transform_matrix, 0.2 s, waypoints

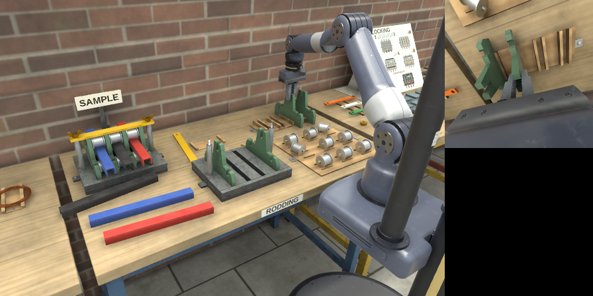R 653 -133 111, 0 0 -100, 0 100 0, 14. Base. Camera -373 806 633, 75 -44 -50, -51 -86 0
matrix: -1.000 0.004 0.005 0.653 0.004 1.000 -0.001 -0.133 -0.005 -0.001 -1.000 0.111; gripper: 0.014
base: 0.000 0.000 0.000

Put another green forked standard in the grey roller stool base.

matrix: -1.000 0.006 0.006 0.653 0.006 1.000 -0.003 -0.132 -0.006 -0.003 -1.000 0.126; gripper: 0.000
